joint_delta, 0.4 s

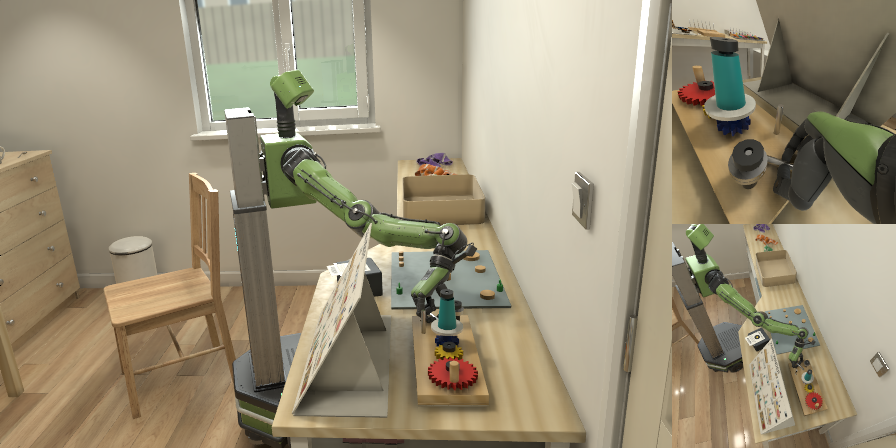R joints 40 63 33 -95 126, 281 -805 28, 7 -39 -92, -98 -18 0, 0, tips 18 35 106, 19 54 108, 6 44 65, -10 41 57. Torso joints 546. Base. Camera -192 -1995 737, 18 93 -32, 97 -22 -6

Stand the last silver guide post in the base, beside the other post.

R501505512486495501t501504498i501496498m500500499r499501499 B500500500
